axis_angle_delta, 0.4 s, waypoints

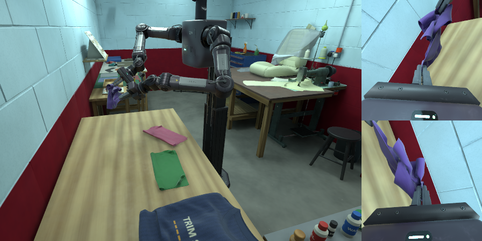R 610 -103 1136, 86 15 -48, 50 -37 78, 3. L 600 94 1109, 75 -50 -44, -63 -35 -69, 2. Base. Camera 771 1189 1463, -40 -82 -42, -90 44 0

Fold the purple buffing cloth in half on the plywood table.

right position: -1.7 0.4 -2.6; rotation: 0.97 0.12 0.21 10.7; gripper: 4.2
left position: -1.2 0.0 4.8; rotation: 0.79 -0.31 -0.53 14.0; gripper: 0.0
base: 0.0 0.0 0.0
